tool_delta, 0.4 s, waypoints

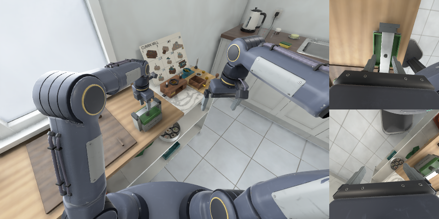R 213 378 340, 0 100 0, -100 0 -2, 110. L -104 505 466, 0 100 0, 71 0 -70, 46. Base. Camera 641, 0 76 66, 100 0 0

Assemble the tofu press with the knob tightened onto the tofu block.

R500500500500500500500 L450442474499499501514
